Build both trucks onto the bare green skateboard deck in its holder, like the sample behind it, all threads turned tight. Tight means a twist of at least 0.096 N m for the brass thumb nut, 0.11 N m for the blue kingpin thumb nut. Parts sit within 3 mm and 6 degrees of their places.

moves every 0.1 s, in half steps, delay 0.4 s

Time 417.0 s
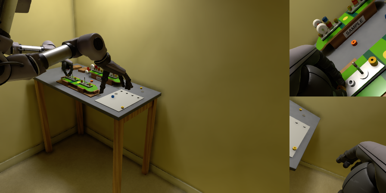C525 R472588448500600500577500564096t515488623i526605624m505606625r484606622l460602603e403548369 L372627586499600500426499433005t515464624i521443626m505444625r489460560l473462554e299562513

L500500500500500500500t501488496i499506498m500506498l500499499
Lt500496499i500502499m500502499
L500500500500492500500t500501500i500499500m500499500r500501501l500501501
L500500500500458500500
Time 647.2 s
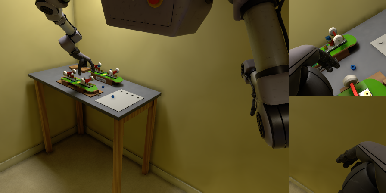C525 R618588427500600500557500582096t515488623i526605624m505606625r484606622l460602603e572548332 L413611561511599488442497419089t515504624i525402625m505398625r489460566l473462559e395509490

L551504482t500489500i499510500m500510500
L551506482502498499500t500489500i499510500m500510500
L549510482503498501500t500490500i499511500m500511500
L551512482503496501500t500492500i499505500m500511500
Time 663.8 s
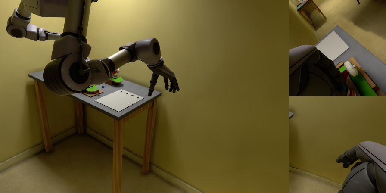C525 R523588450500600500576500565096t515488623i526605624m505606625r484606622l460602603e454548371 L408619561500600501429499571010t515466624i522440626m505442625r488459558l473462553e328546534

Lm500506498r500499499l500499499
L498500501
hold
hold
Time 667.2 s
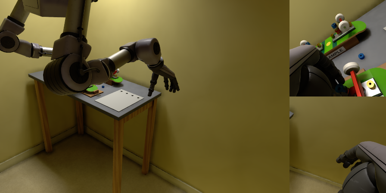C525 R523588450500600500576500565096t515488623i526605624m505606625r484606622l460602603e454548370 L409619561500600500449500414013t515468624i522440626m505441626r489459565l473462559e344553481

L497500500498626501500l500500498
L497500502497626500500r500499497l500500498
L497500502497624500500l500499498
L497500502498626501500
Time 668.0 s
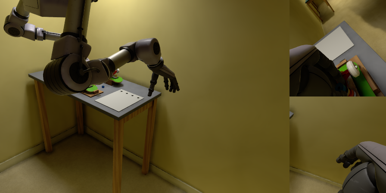C525 R523588450500600500576500565096t515488623i526605624m505606625r484606622l460602603e454548371 L408620561500600501422499563010t515466624i522440626m505441625r488459558l473462554e328546534

L497500500500506503500
hold
Lt501491497i500506498m500504498
Lt500497499i500502499m500501499
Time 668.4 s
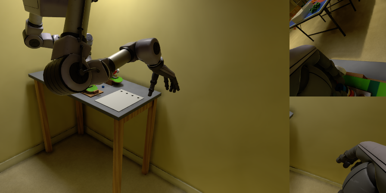C525 R523588450500600500576500565096t515488623i526605624m505606625r484606622l460602603e454548371 L408619561501600500485500599010t515466624i522440626m505441625r488458556l472461552e349559533

L498500501500492500500t500501500i500499500m500499500
L498500501500452500500
L499500498501408502500t500501500i500499500m500499500
L499500498500382500500m500499500
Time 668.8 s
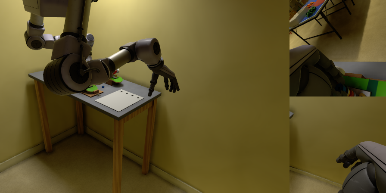C525 R523588450500600500576500565096t515488623i526605624m505606625r484606622l460602603e454548370 L408619561500600500488500599011t515466624i522441626m505441625r488457556l472460551e350560533

L502500499500374497500t500503500i500497500m500498500
L500498500500372497500t500503500i500496500m500497500
L502498499500374497500m500497499
L503498498500376497500m500499500
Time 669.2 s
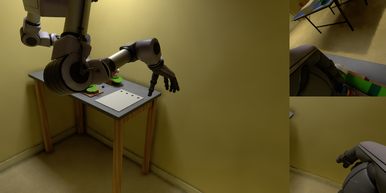C525 R523588450500600500576500565096t515488623i526605624m505606625r484606622l460602603e454548370 L408620561499600500459499591014t515468625i522438626m505439626r488457556l472460551e341555535

L505498497502374496500r500502504l500501503
L503498498503374498500r500501505l500501504
L504498499503374500500r500501505l500501505
L503498500503372500500r500501505l500501504
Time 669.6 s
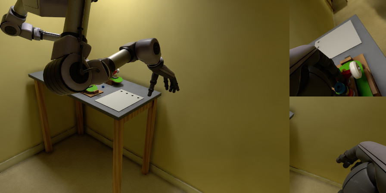C525 R523588450500600500576500565096t515488623i526605624m505606625r484606622l460602603e454548370 L408620561498600500404499527021t515471625i522435626m505436625r488457556l472460551e323543528

L503498500503380500500r500501505l500501504
L503498500503422500500i500501500r500501504
L503498500503468500500
L500500503503494500500
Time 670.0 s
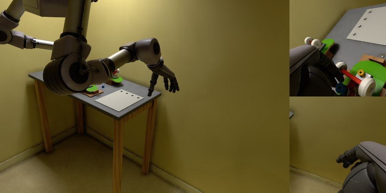C525 R523588450500600500576500565096t515488623i526605624m505606625r484606622l460602603e454548371 L408619561500600499424499435021t515471625i522435626m505435626r488458561l473461556e337551488

L500500500
hold
Lt500498500i500504500m500502500
Lt500494500i499507500m500506500
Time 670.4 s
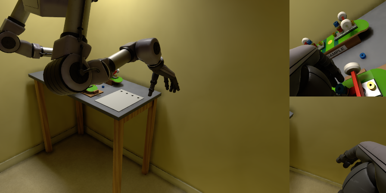C525 R523588450500600500576500565096t515488623i526605624m505606625r484606622l460602603e454548371 L408619561500600499460500408021t515471625i522435626m505436626r489460566l473462559e347553478

Li499508499
L500500500500502500500t500499500m500506500
L500502500500510500500i500502499m500506500
L499502498500550500500t501495499i500505499m500502499
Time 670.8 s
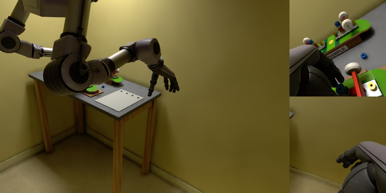C525 R523588450500600500576500565096t515488623i526605624m505606625r484606622l460602603e454548370 L408619561500600500460500408018t515470625i522438626m505437626r489460566l473462559e347553478

L498502497498594501500t501489497i499506498m500502498r500500499l500500499
L496500498500618500500t502484496i499509498m500504497r500500497l500500497
L497500500500624500500t501485496i499510497m500506497
L497500500500624500500i499511496r500500497l500500498
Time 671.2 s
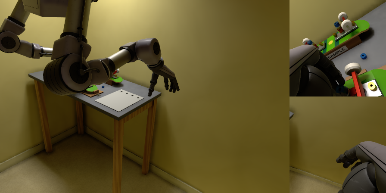C525 R523588450500600500576500565096t515488623i526605624m505606625r484606622l460602603e454548370 L409619561500600500458500409013t514470625i522441626m505442626r489460566l473462559e347553478

L497500500498626501500t500487496r500500497l500500498
L497502500497624500500l500500498
L497500502497624500500r500500497l500500498
L497500502497624500500
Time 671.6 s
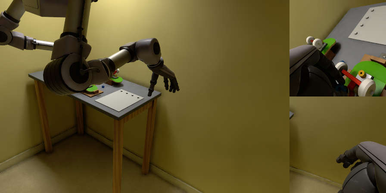C525 R523588450500600500576500565096t515488623i526605624m505606625r484606622l460602603e454548370 L408620561499600501408500460010t515466625i522440627m505442625r489460563l473462557e327548501

L497500502498626501500r500499497l500499498
L498502501498626501500
L500502503500616503500
L500500503498578504500r500499499l500499498
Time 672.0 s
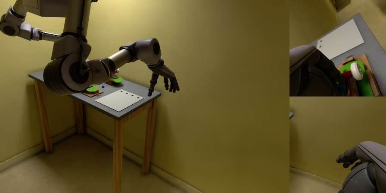C525 R523588450500600500576500565096t515488623i526605624m505606625r484606622l460602603e454548370 L408620561500600501410499544010t515466625i521441626m505442625r489460560l473462554e325543531

hold
L498500501500506503500
hold
Lt501490497i499507498m500505498r500499499
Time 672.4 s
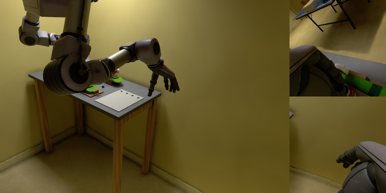C525 R523588450500600500576500565096t515488623i526605624m505606625r484606622l460602603e454548371 L408620561502600501482500598010t514466625i521441626m505442625r488459557l473461552e349559533

Lt500497499i500503499m500502499r500499500
L498500501500490500500t500501500i500499500m500499500r500501500
L498500501500450500500r500501501
L500500500500408500500m500499500
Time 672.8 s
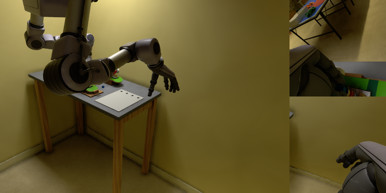C525 R523588450500600500576500565096t515488623i526605624m505606625r484606622l460602603e454548370 L408619561500600500489500599010t514467625i521441626m505442625r488458556l472460551e351560533

L499500498500382500500t500501500i500500499m500499500
L502500499500374500500t500503500i500498500m500498500
L502500499500374497500t500504500i501494500m500496499r500501502l500501503
L502498499500374497500t501502500i500495500m500496499r500501505l501502505
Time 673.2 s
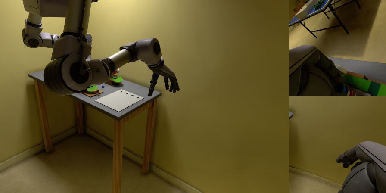C525 R523588450500600500576500565096t515488623i526605624m505606625r484606622l460602603e454548370 L408620561500600500468500595014t514468625i522439626m505440626r488458557l472460551e346558534

L503498498500376497500i500498499m500498500r500501505l501502505
L503498498500372497500i500501499r500501506l500501505
L503498498503374498500l500500504
L502498499504374499500i500501500r500500503
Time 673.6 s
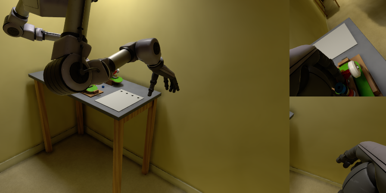C525 R523588450500600500576500565096t515488623i526605624m505606625r484606622l460602603e454548370 L408620561499600500407499538021t514471625i522435626m505436625r488459558l473461552e326544532

L504498499503374500500
L504500499503382500500
L504498502503424500500
L503498500503466500500
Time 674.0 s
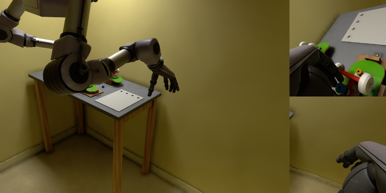C525 R523588450500600500576500565096t515488623i526605624m505606625r484606622l460602603e454548370 L408619561500600499412499453021t515471625i522435625m505435626r489460565l473462559e326547504

hold
hold
hold
hold
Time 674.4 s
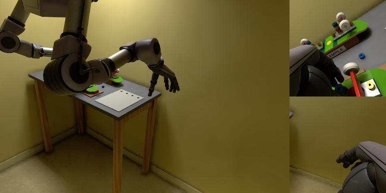C525 R523588450500600500576500565096t515488623i526605624m505606625r484606622l460602603e454548371 L409619561500600500460500408021t515471625i522435625m505435626r489460566l473462559e347554478

Lt500495500i500503500m500504500
L500502500500502500500t500494500i500504500m500506500
Lt500494500i500505500m500506500
L500500500500510500500t500500499i500505500m500506499
L498500501500550500500t500500499i500505500m500501499
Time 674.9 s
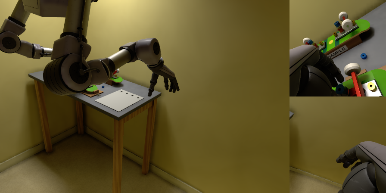C525 R523588450500600500576500565096t515488623i526605624m505606625r484606622l460602603e454548370 L409619561500600500460500408021t515471625i522436625m505435626r489460566l473462559e348554478

L497502500500594500500t500493498i500501499m500502499
L496500501500618500500t501487497i500502498m500504498r500500498l500500499
L499500498500622500500t501483496i500505498m500506498r500500497l500500497
L500498500499624498500i499507498r500500497
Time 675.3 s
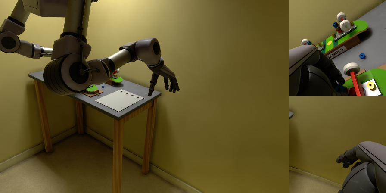C525 R523588450500600500576500565096t515488623i526605624m505606625r484606622l460602603e454548370 L409619561500600500455500411014t515469625i522441626m505441626r489460566l473462559e347553478

L500498500497624500500r500500497l500500498
L498500501497626500500r500500497l500500498
L498500501497622500500t501487496m500507497r500500497l500500498
L498500501497626500500
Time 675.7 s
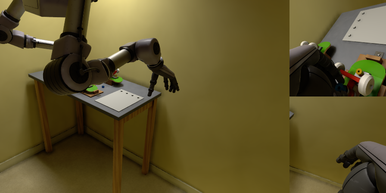C525 R523588450500600500576500565096t515488623i526605624m505606625r484606622l460602603e454548370 L408620561499600501404500471010t515466625i522440625m505442625r489460563l473462557e328548501

L500500500498626501500i499508497r500499497l500499498
L500500503498626501500
L500500503498616501500
L500498500497578502500t500487496r500499498l500499498
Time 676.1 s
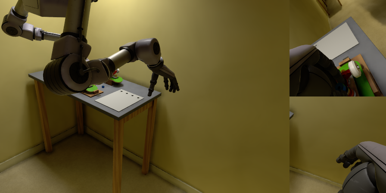C525 R523588450500600500576500565096t515488623i526605624m505606625r484606622l460602603e454548371 L408620561500600501422499562010t515465625i522440625m505441626r489460560l473462554e328546534

hold
L498500501500506503500
hold
hold
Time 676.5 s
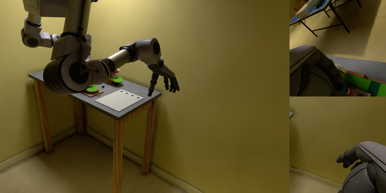C525 R523588450500600500576500565096t515488623i526605624m505606625r484606622l460602603e454548371 L408620561502600501483500598010t516466625i522440625m505442625r488459557l473461553e345557534

Lt500490497i500506498m500505498r500499500l500499500
L500500500500490500500t500497499i500502499m500502499r500499500
L499500498500452500500t500501500i500499500m500499500r500501500l500501500
L499500498500408500500r500501500l500501500
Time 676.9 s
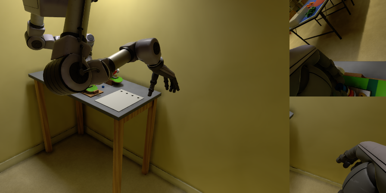C525 R523588450500600500576500565096t515488623i526605624m505606625r484606622l460602603e454548370 L408620561500600500488500599010t515466625i522440625m505441625r488458556l472461551e351560533

L497500500500382500500i500499500m500499500
L499500498500376500500t501500500i500499500
L502498499500374497500t500503500i500497500m500499499
L502498499500374497500t500504500i500496500m500497499
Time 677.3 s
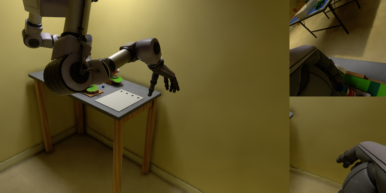C525 R523588450500600500576500565096t515488623i526605624m505606625r484606622l460602603e454548370 L408620561500600500468500595013t515467625i522439625m505440626r488458556l472461551e347558534

L500498497500374497500
L503500498500372497500t500502500i500499500r500500501l500500501
L503498498503372498500i500501500r500501505l500501504
L504498499504374499500r500502507l500502505
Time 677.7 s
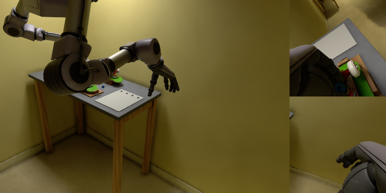C525 R523588450500600500576500565096t515488623i526605624m505606625r484606622l460602603e454548370 L408620561499600500407499538017t515469625i522436625m505438625r488458556l472461551e326545532

L503498500503374500500t500500499m500501500r500502506l500501505
L503500500503382500500r500501505l500500504
L503498500503424500500
hold
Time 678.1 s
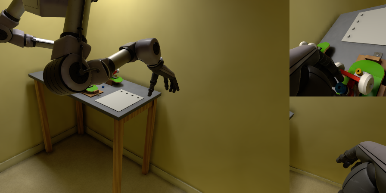C525 R523588450500600500576500565096t515488623i526605624m505606625r484606622l460602603e454548370 L408620561500600499412500453022t515471625i522435625m505435625r488459559l473462554e326547504

Lr500500501l500500501
hold
hold
hold
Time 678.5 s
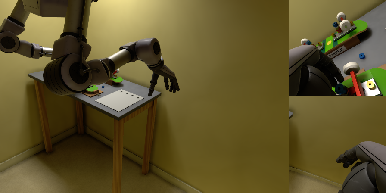C525 R523588450500600500576500565096t515488623i526605624m505606625r484606622l460602603e454548371 L409619561501600500459500409021t515471624i522435625m505436625r489460565l473462559e346553479

Lt500498500i500503500m500503500
Lt500496500i500504500m500505500
L500502500i500505500m500505500
L500502500500510500500t500497500i500505500m500505500
L499502498500550500500t500502500i500499500m500505500
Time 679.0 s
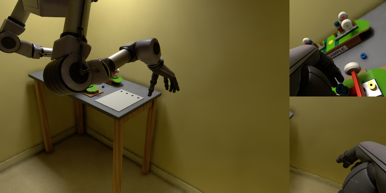C525 R523588450500600500576500565096t515488623i526605624m505606625r484606622l460602603e454548370 L409619561500600500460500408021t515471624i522436625m505436625r489460566l473462559e347553478

L499502498498592501500t500499500i500501500m500501500
L497500500500618500500t501494499i500504499m500502499r500499499l500500499
L499500498500624500500t501489497i499507498m500504497r500500497l500500497
L499498498500622500500t501488496i499507497m500505497r500500497
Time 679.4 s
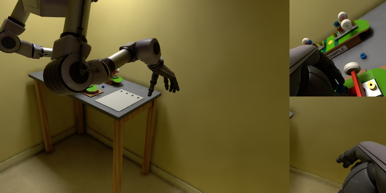C525 R523588450500600500576500565096t515488623i526605624m505606625r484606622l460602603e454548370 L409620561500600500458500409013t515469624i522440626m505441626r489460566l473462559e347553479

L499498498497624500500t501488496i499509497m500506497r500500497l500500498
L497500500497624500500t501489497r500500497l500500498
L497498500497624500500r500500497l500500498
L497498500497624500500m500505498r500500497l500500498
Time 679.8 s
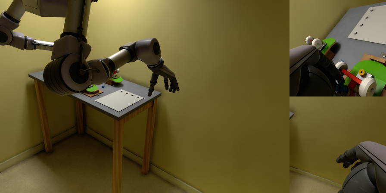C525 R523588450500600500576500565096t515488623i526605624m505606625r484606622l460602603e454548370 L408620561499600501404499471011t515467624i522439626m505443625r489460564l473462557e324546510

L497500500497624502500
L498500501498626501500r500499498l500499498
L498500501498616501500
L498498501497576502500
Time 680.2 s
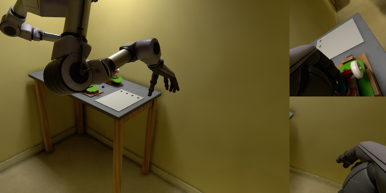C525 R523588450500600500576500565096t515488623i526605624m505606625r484606622l460602603e454548371 L408620561500600502416499554010t515467624i522440625m505443625r489460560l473462555e329546533

L497498500498532504500r500499498l500499498
hold
hold
Lt501491497i500506498m500504498r500499500
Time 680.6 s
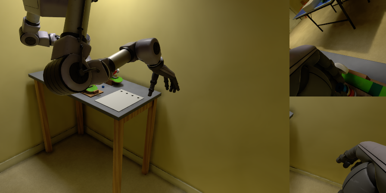C525 R523588450500600500576500565096t515488623i526605624m505606625r484606622l460602603e454548371 L408620561502600501475500597010t515467624i522440626m505443625r488459558l473461553e346558534

L496500501501490502500t500497499i500502499m500501499
L494500502501450502500t500501500i500499500m500499500r500500501l500500501
L493500500500406500500
L493498500500382500500t500501500i500499500r500501500
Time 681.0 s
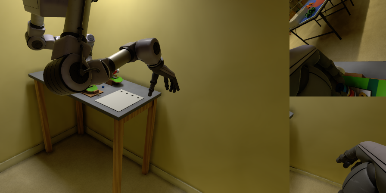C525 R523588450500600500576500565096t515488623i526605624m505606625r484606622l460602603e454548371 L408620561500600500489500599010t515467624i522440625m505443625r488458556l472460551e351560532

L497498500500374500500t500502500i500499500m500501499
L500500500500370497500t500503500i500497500m500500499
L500500500502372496500
L502498499502374496500t500501500m500502498
